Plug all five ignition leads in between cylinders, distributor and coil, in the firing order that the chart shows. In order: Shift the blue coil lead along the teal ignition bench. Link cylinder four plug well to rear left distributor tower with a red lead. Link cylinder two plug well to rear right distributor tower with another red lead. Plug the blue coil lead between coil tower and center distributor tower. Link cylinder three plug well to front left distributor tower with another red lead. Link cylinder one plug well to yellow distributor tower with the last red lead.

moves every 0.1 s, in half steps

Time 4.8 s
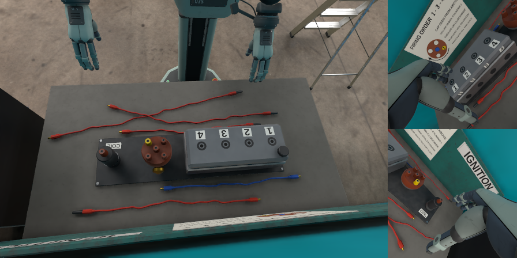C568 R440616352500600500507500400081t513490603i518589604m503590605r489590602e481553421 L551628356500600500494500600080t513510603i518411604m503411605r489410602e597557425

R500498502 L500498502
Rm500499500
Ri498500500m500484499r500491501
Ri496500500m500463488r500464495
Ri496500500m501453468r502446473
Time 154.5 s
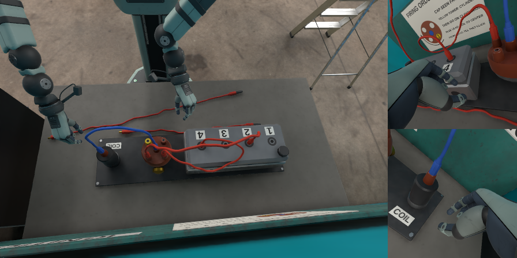C568 R414674311520598502509500400011t513523605i513556605m506537563r492534556e381585389 L500672334486592464433518572011t513478604i513444605m505463562r492466555e523584395

R502520526498500529500 L536522552520516469500
R500520527498500529500 L537522547520516469500
R502520526499500531500 L538524543520516471500
R500522529499500531500 L540524532518516471500
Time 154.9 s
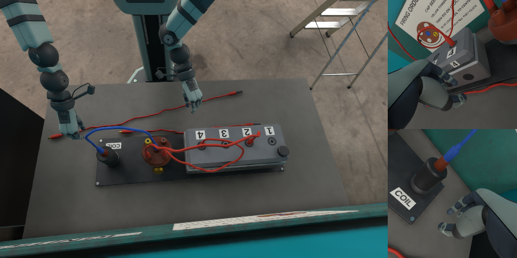C568 R412679316499600500509500400011t513523605i513556605m506537563r492534556e390581388 L508677344503598478447520582011t513478604i513444605m505463562r492466555e523582396

R502522528497500531500 L540524522518516471500
R502522526496500529500 L540526514520516469500
R500522527498500529500 L541526510520516469500e502518489
R500524527498500529500 L539524508520516471500
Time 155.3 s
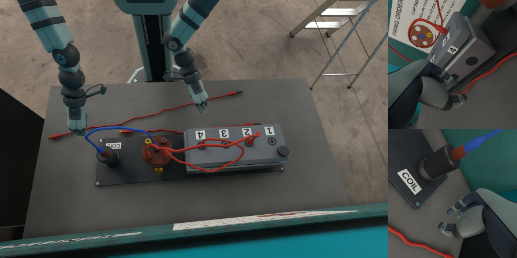C568 R411684321478597498509500400011t513523605i513556605m506537563r492534556e400580386 L517683347522597490461518590011t513478604i513444605m505463562r492466555e523584394

R500524527499500531500 L541524508518516471500
R502524528497500531500 L541526508518516469500
R500522529496500529500 L541526508518516469500
R500524527498500529500 L539526508520516471500
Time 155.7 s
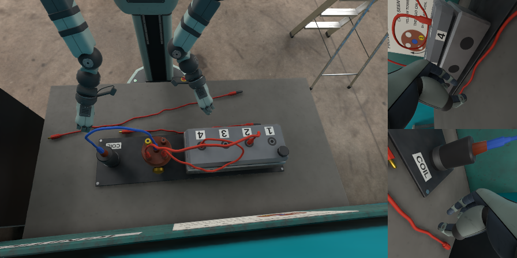C568 R410689327457590496509500400011t513523605i513556605m506537563r492534556e413583384 L526688348542591499476512596011t513478604i513444605m505463562r492466555e521588392

R498524527498500529500 L539526508520516471500
R500524527498500529500 L537524508518516471500
R499522525498500527500 L537522508516516472500
R498518519497500523500 L528518506514512479500
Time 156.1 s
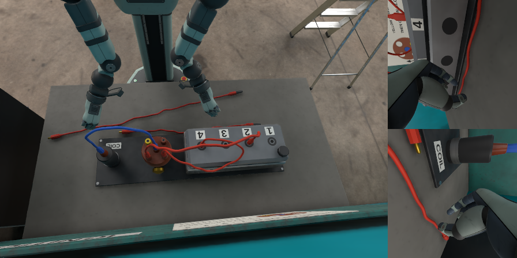C568 R410693331440580495509500400011t513523605i513556605m506537563r492534556e426590383 L534693350560580505489503599011t513478604i513444605m505463562r492466555e519592390

R497510515497500515500 L519514504509508486500
R500504508500500508500 L509506504505504493500
hold
hold
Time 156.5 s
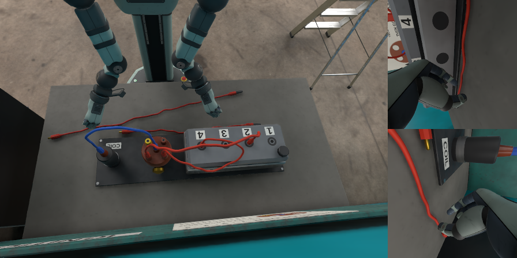C568 R410694332436576494509500400011t513523605i513556605m506537563r492534556e431593383 L536695350563577506491500600011t513478604i513444605m505463562r492466555e518595389

R498500502
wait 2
R498498502
R497500503 L498498500
R496500501
hold
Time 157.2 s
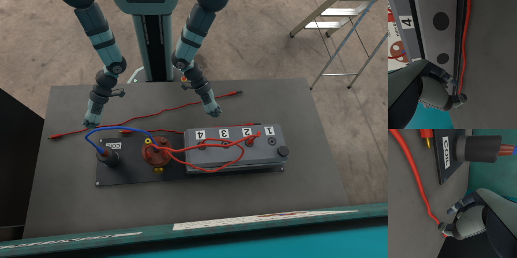C568 R409694332436576494509501400011t513523605i513556605m506537563r492534556e430594383 L536695350563577506491500600011t513478604i513444605m505463562r492466555e518594389

hold
hold
B500502500
B502512500
B505527500
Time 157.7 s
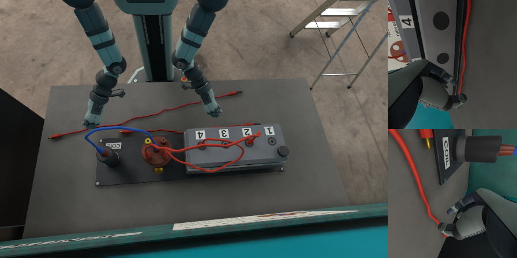C568 R410695332436577494509500400011t513523605i513556605m506537563r492534556e432594383 L537694350564577506491500600011t513478604i513444605m505463562r492466555e519595389

B509541500
B511551500
B511555500
B510552500
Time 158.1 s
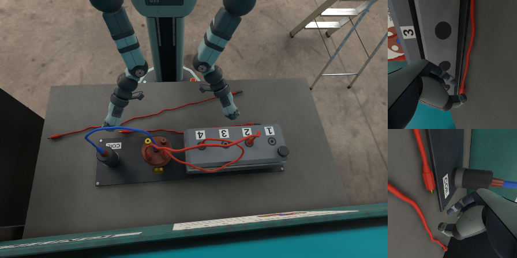C568 R431694330436576494509501400011t513523605i513556605m506537563r492534556e452594381 L558695347563577506491500600011t513478604i513444605m505463562r492466555e539595387

B508543500
B506531500
B503515500
L493496504500500498500
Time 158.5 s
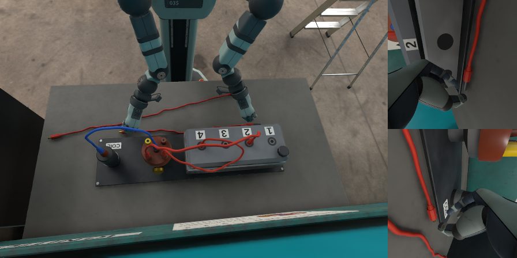C568 R445694329435576494509501400011t513523605i513556605m506537563r492534556e465594379 L572695346563578506491500600011t513478604i513444605m505463562r492466555e553594385

L492496502
hold
hold
hold
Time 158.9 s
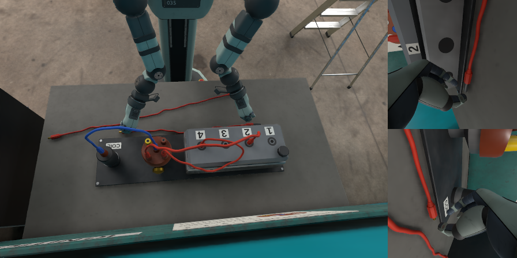C568 R443694329436577494509500400011t513523605i513556605m506537563r492534556e465594379 L570694346564577506491500600011t513478604i513444605m505463562r492466555e552595385

hold
hold
hold
R498500502 L499498494
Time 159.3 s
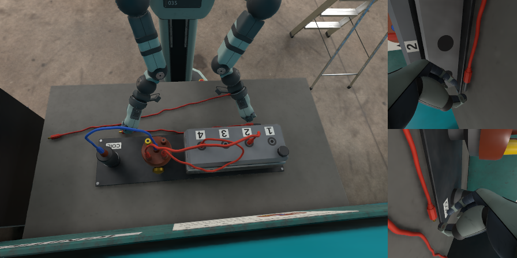C568 R444694329436576494509501400011t513523605i513556605m506537563r492534556e465594379 L571695346563577506491500600011t513478604i513444605m505463562r492466555e553595385

R500502500 L501500487
R502504500 L504502483
R502504500 L504504481500500498500
R500504500 L502502481
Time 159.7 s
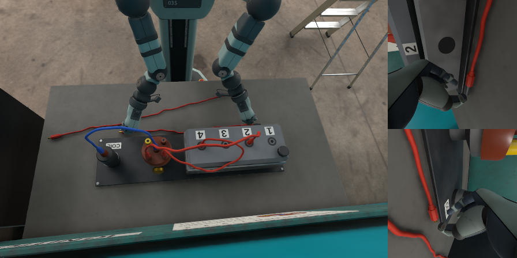C568 R444695328436576494509501400011t513523605i513556605m506537563r492534556e465595379 L572695343564577506491500600011t513478604i513444605m505463562r492466555e553596385

R500502500 L501502484
R500500502498500498500 L500500492
hold
L500498502
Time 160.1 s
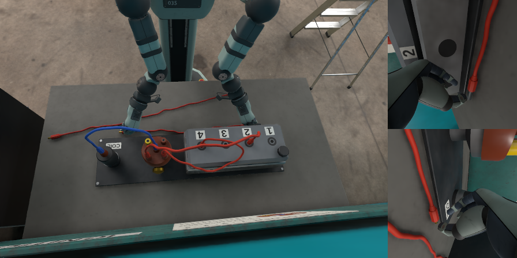C568 R444696328436577494509500400011t513523605i513556605m506537563r492534556e465595379 L572696340564577506491500600011t513478604i513444605m505463562r492466555e552597385

hold
R498500502
R498504502502498500500 L497506503
R501510504 L495514503
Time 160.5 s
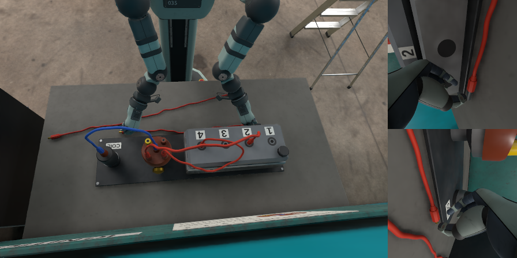C568 R444696328436577494510500401011t513523605i513556605m506537563r492534556e465595379 L572697340564577506491500600011t513478604i513444605m505463562r492466555e552597385

R501518506500496500500 L494522501502500500500
R501524506 L496526501
R501524504500498500500 L498526502
R500520502e487524488 L498522502
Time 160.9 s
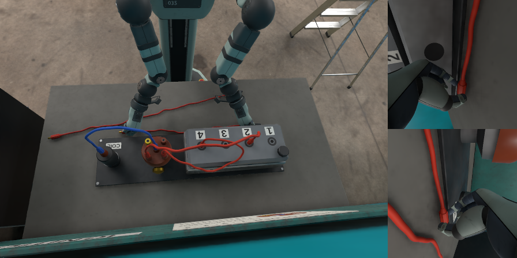C568 R445701329436577493512500401011t513523605i513556605m506537563r492534556e466599378 L571702340564576506491499600011t513478604i513444605m505463562r492466555e551602383

R498514502e483520489 L498516502
R499512504e483520489 L498510502
R499508504 L498504502
Ri501497499
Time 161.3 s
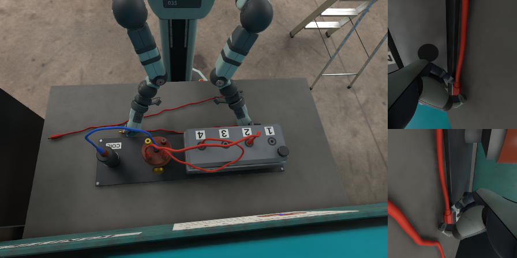C568 R445703329436577493512500401012t512523605i512558606m506537563r492534556e463602376 L571704340564576506491500600011t512478604i512444605m505463562r492466555e551604383

R499502504i500497499
hold
Ri500498500
Rt501499500
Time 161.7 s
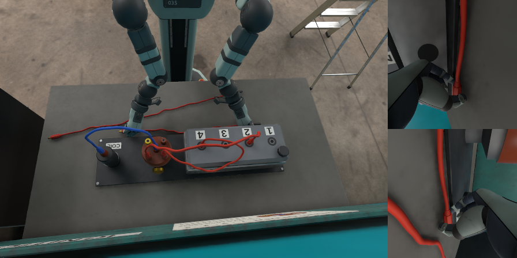C568 R445703329436577493512500401011t512523604i512556605m506537563r492534556e463602376 L571704340564576506491500600011t512478604i512444605m505463562r492466555e551604383

Lt500499501
Rt502499500 Lt501499501
Rt501501500 Li501503500
Rt501504500i501500500 L500502502t501496500i501506500
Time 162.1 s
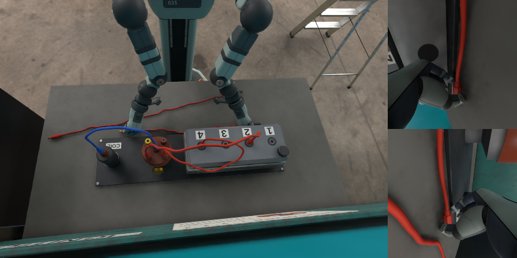C568 R445703329436577493512500401011t512523604i512556605m506537563r492534556e463602376 L571704340564576506491500600010t512477605i513444606m505463562r492466555e551604383

Lt501493500
Rt501504500 Li501507500
Rt501504500 Lt501493499i501508499
Rt500504500i499500500 Lt501497499i501504499
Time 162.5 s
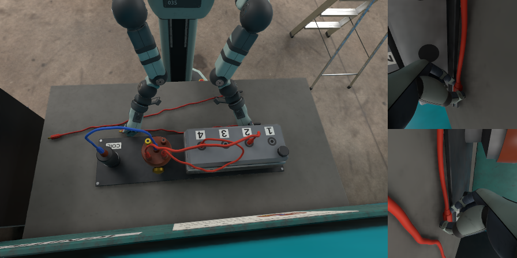C568 R445703329436577492512500401007t512527604i513556605m506537563r492534556e463602376 L571704340564576506491500600004t512472605i513447606m505463562r492466555e551604383

Rt500504500 Lt502485495i503516494m500500499r500500499
Rt501504500 Lt503473488i505527487m500500497r500500497
Rt501504500 Lt504466481i507534480
Rt501502500 Lt504468482m500500497
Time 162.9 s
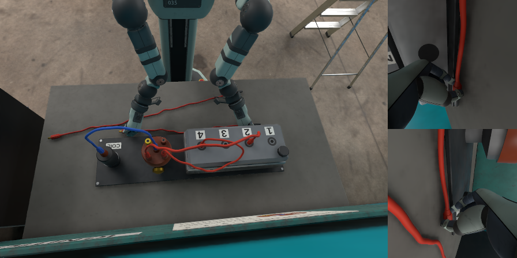C568 R445703329436577493512500401004t512530605i512556605m506537563r492534556e463602376 L571704340564576506491500600000t512467603i513449605m505463560r492466553e551604383

Rt502512495i502487496m500500499r500500499 Lt505470483m500500497r500500498
Rt504524489i505475490m500500497r500500497 Lt506472484r500500498
Rt505531482i506468483 Li507532481m500500497r500500498
Rt505530483i506468484m500500497
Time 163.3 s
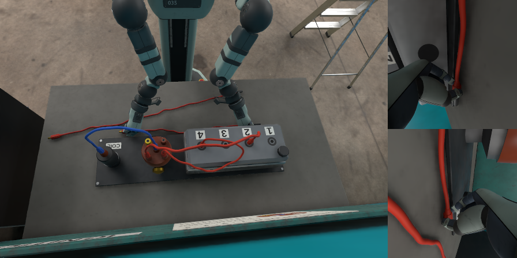C568 R445703329436577493512500401000t512533604i513554605m506537560r492534553e463602376 L571704340564576506491500600000t511466603i513450605m505463556r492466550e551604383

Rm500500497r500500498 Lt506472485m500500498r500500498
R500502502r500500498 Lm500500498
Rm500500497r500500498
Lm500500498r500499498
Rm500500497r500500498
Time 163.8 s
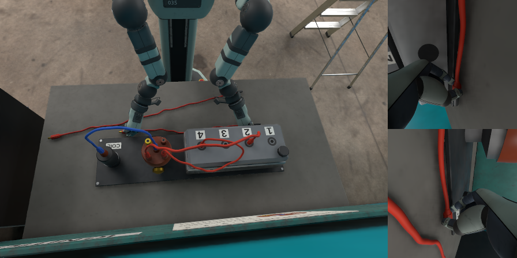C568 R445703329436577492512500401000t512533604i513554605m506537556r492534551e463602376 L571704340564576506491500600000t512466603i513450605m505463554r492465548e551604383

hold
hold
R503492503m500501498r500501498 L498492502m500499499r499499500
R503478503 L497478503
R504456501500500498500t505526486i505471486 L494456501499498504500t506475487i507530483
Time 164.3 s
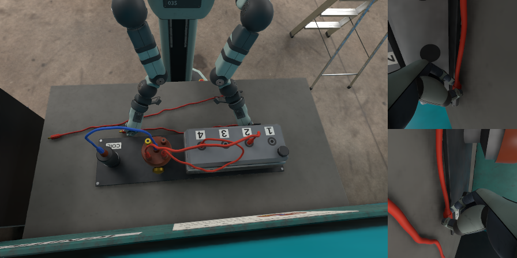C568 R445702329436577493512501401000t512533604i514554605m506538553r492535548e463600376 L571702340564576506491499600000t512467603i513450605m505462552r491464547e551603383

R509438502501502494500t504519491i503478491m500500499r499501499 L492440502497496507500t505482492i505523489r500499499
R513430503503504485500t503512495i502485495r499501499 L488432503495492515500t504489496i503517494
R515432503505508476500 L486432501494488522500t503488496
R515434501503510469500r500501499 L484434499494484528500i503516494
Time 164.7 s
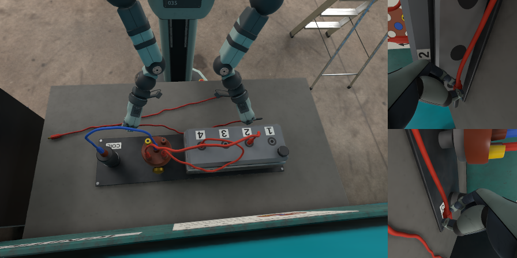C568 R447689329444583496509501400002t512532604i514554605m506538552r491536547e458586380 L569690340556583507486501599001t513469604i513450605m505462552r491463546e555590387

R516436501505512466500 L484438499492482530500t502485495
R516438501504512464500 L482440500493482532500e552456534
R516440501506512464500 L484442499493482532500
R515446501506512464500 L485446497493484532500
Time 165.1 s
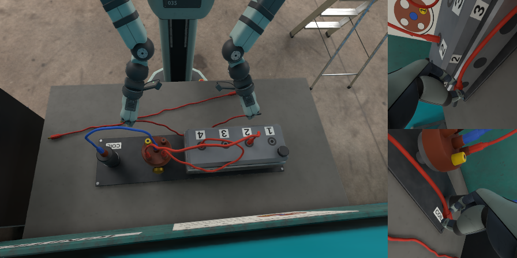C568 R452677329466594503501504400002t512532604i514554605m506538552r491537546e444574386 L564677339535593508473501596001t513470605i514451606m505462552r491463546e565580395

R516452499504512464500 L484454493491484533500
R515462495505512466500 L481462488491482533500
R517470492505512466500 L482468483491482533500
R517474492504512464500 L482472483493482532500
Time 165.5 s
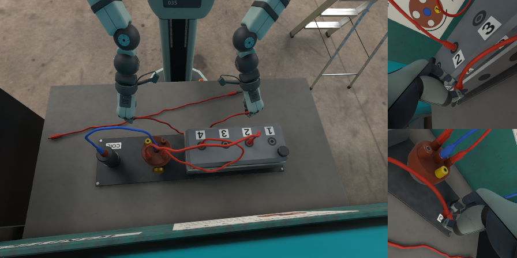C568 R456669329491599509494508401002t512532604i514554605m506538552r491537546e433571390 L560669337511599505461500592001t513470605i514451606m505462552r491463546e573576400

R517476492504512464500 L484474483493482534500
R515476495504510464500 L482474483491482533500
R515476495506510464500 L482474483491484533500t504484494
R517476494506512464500 L482474485491484533500
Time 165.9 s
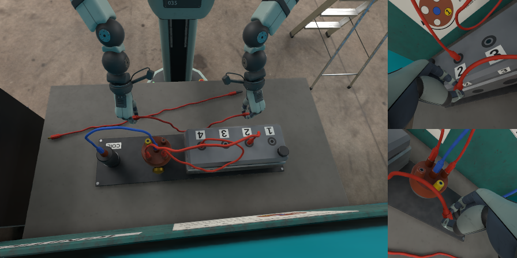C568 R461664327518598512489515402002t512532604i514554605m506538552r491537546e422572392 L555664332487599500451494587001t512470605i514451606m505462552r491463546e579576403

R517478492504512464500 L482474485491482533500
R517478492504512464500 L482474483493482532500
R515478495505512466500 L482476483493482532500
R515478495505512466500 L482476485491482533500
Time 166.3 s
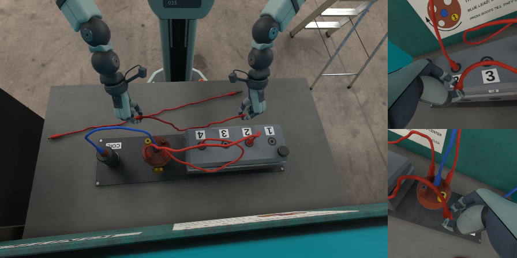C568 R465660325542590514485522404002t513532604i514554605m506538552r491537546e413575394 L551659328465593491442486580001t513470605i514451606m505462552r491463546e585578406

R518476496504512464500 L482476485491482533500
R520478496504512464500 L482476485491484533500
R519480494504510464500 L482476483491484533500
R519486492498508470500t503515494i502484494 L481482478488486527500
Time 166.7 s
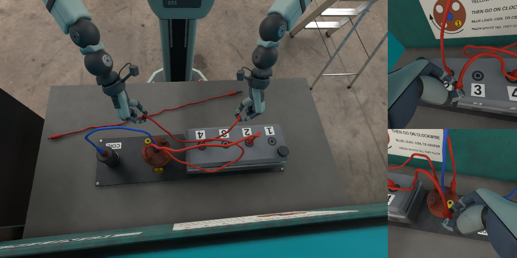C568 R470655324565575512483530406002t513532604i514554605m506538552r491537546e406580394 L547653324446582480437477574001t514470605i514451606m505462552r491463546e590581407

R516492490491508475500t502513495i501485495 L480492472482490520500
R518504488480504484500e480534492 L480504463473494510500
R517512486469502490500 L482512455466498503500
R515518486466500495500 L481518451465500499500
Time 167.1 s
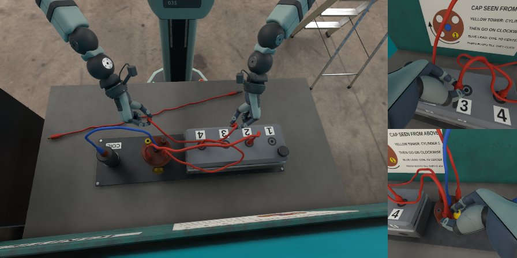C568 R474655320574567501484519403002t514532604i513554605m506538552r491537546e401587393 L542653316440572464435484575001t514470605i514451606m505462552r491463546e590585404

R513516485467500497500 L484520456467500497500
R510514490475500497500 L487514468475500497500
R507508494483502498500 L491508479484500499500
L496502491490500500500
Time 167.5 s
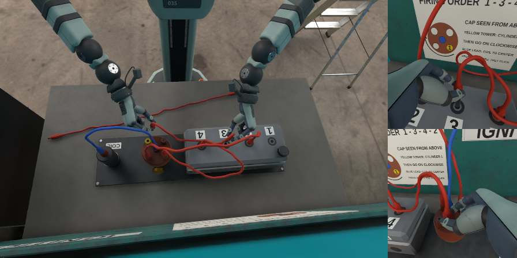C568 R476658317575565489483502401002t514532604i513554605m506538552r491537546e400592391 L540656308441565452435498576001t514470605i514450606m505462552r491463546e588591400

R501500504496500499500t500513495
hold
R500498502500500500500
hold
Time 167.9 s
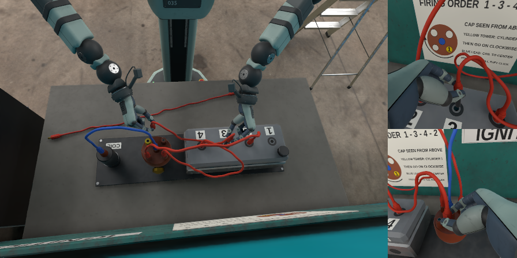C568 R476658317576564487483500401002t513532604i513554605m506538552r491537546e400592391 L540656307441564450435500576002t514471605i514449606m505462552r491463546e588592399

hold
hold
hold
R503498503
hold
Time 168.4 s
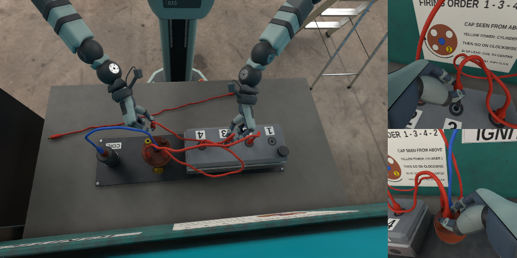C568 R476658317576564488483500401002t513532604i513554605m506538552r491537546e400592391 L540656307441564450435499576003t514471605i514449606m505462552r491463546e588592399

hold
R502498502t499513495
hold
R500498502
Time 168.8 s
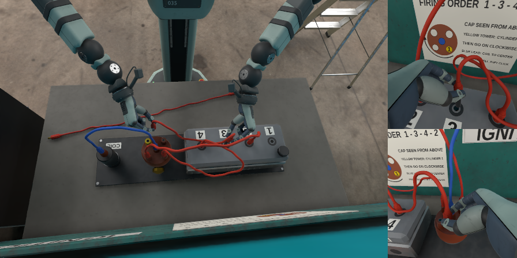C568 R477658317576564488483501401002t512532604i513554605m506538552r491537546e401592391 L540656307441564450435499576003t514471605i514449606m505462552r491463546e588592399

hold
hold
hold
hold
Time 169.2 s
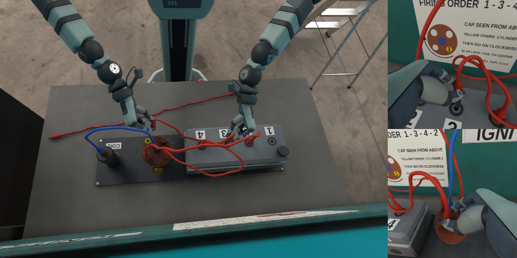C568 R477658317576564488483501401002t511532604i513554605m506538552r491537546e401592391 L540656307441564450435499576003t514471605i514449606m505462552r491463546e588592399

hold
Lt501484494i502518493
hold
Rt503513495i503485495
hold
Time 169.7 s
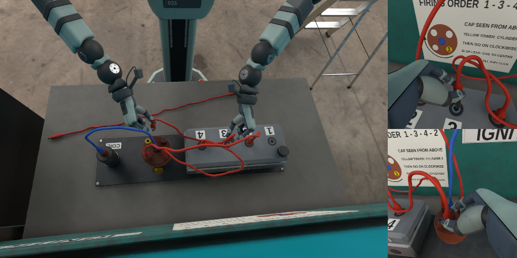C568 R477658317576564488483500401002t511532604i513554605m506538552r491537546e401592391 L540656307441564450435499576003t514471605i513449606m505462552r491463546e588592399

hold
hold
hold
hold
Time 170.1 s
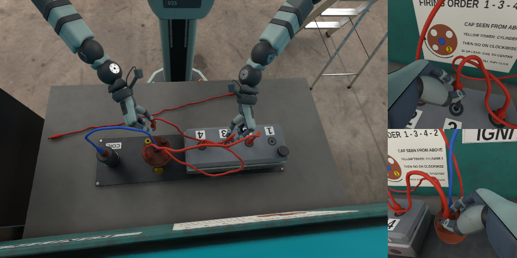C568 R477658317576564488483500401002t511532604i514554605m506538552r491537546e401592391 L540656307441564450435499576003t514471605i513449606m505462552r491463546e588592399

hold
hold
L502504502
L502508502
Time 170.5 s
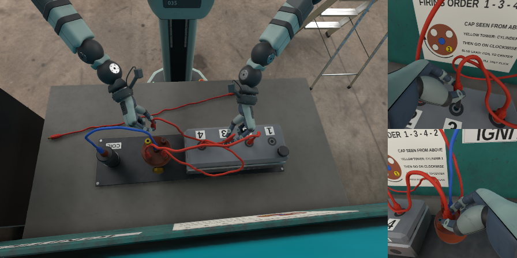C568 R477658317576564488483500401002t511532604i514554605m506538552r491537546e401592391 L540657307441564450435499576003t514471605i513449606m505462552r491463546e588592399

L504512501
L504510501
Rt503513495 L504508501
L502506502
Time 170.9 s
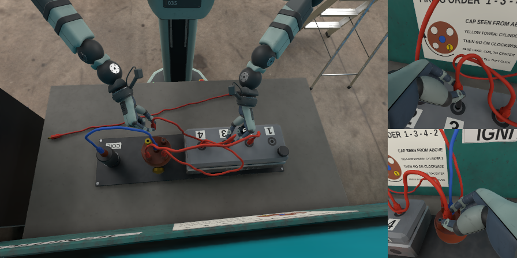C568 R477658317576564488483500401002t511532604i514554605m506538552r491537546e401592391 L540659307441564450435500576003t514471605i513449606m505462552r491463546e589593399

L500508502e501512494
L498508502t500483494e499510494
L498508502e496510493
Rt504513495 L498506502e497508495
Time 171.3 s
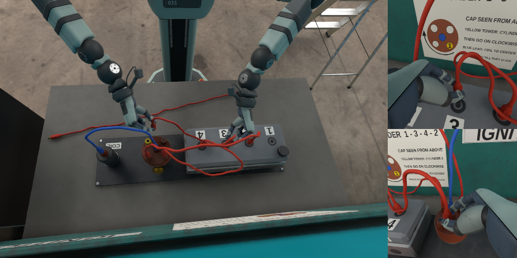C568 R477658317576564488483500401002t512531604i514554605m506538552r491537546e401592391 L540661307441564450435499576003t513471605i513449606m505462552r491463546e589594398

Le497506495
L500500502
hold
hold
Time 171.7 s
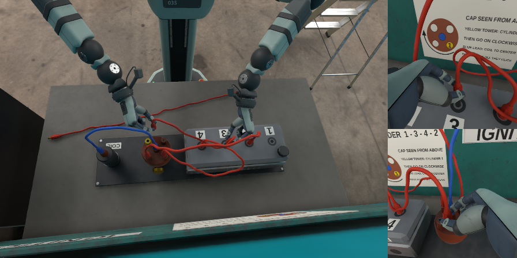C568 R477658317576564488483500401002t513531604i514554605m506538552r491537546e401592391 L540662307441564450435499576003t513471605i513449606m505462552r491463546e589595398

hold
L497500503
L493502504
L491502504
L493504506
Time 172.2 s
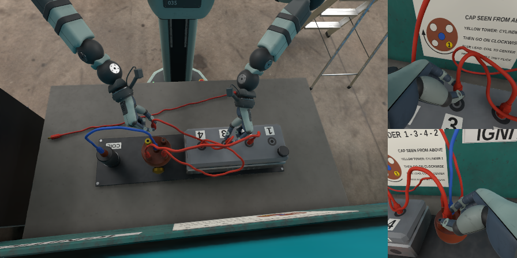C568 R477658317576564488483500401002t513531604i514554605m506538552r491537546e401592391 L539662307441564450435499576003t512471605i513449606m505462552r491463546e588595398

L495510505
L497516505
L499522504t502482493i503520492r500500501
L499528504502500498500t502478491i504523490
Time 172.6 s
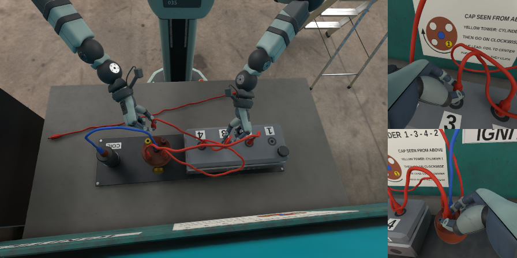C568 R477658317576564487483500401002t513531604i514554605m506538552r491537546e401592391 L539663308441563449435500576003t512471605i513449606m505462552r491463546e588596397

L499532504t502475489i505526487
L497530505t503472487i506529485
L497536507t503470485i505531482
L497542507t503467483i506534480
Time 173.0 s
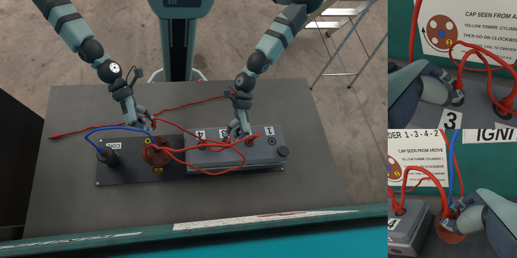C568 R477658318576564487483500401002t513531604i514554605m506538552r491537546e401592390 L539666308442563448435501576002t514470604i514449606m505462552r491463547e588598396

L496548509t503467482i506533481
L496554509
hold
hold
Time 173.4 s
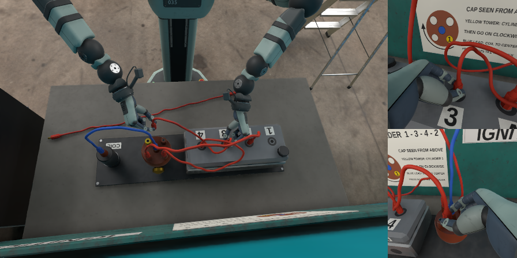C568 R477658317576564488483500401002t513531604i514554605m506538552r491537546e401592390 L539669308442562448434501575001t515469604i514448606m505462552r491463547e588600395

hold
hold
L497508505
L498490502
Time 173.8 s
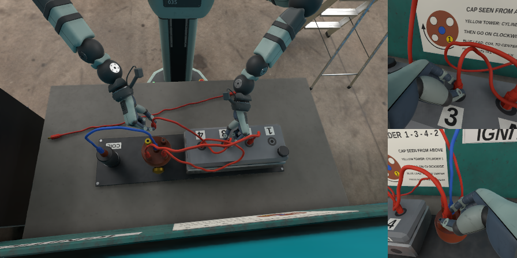C568 R477658317576564487483500401002t513531604i514554605m506538552r491537546e401592390 L539669308442563449435501576001t514469604i514448606m505462552r491463547e588599395

L498488500
hold
Lt505470484i506531483
Lt506467482i507534481
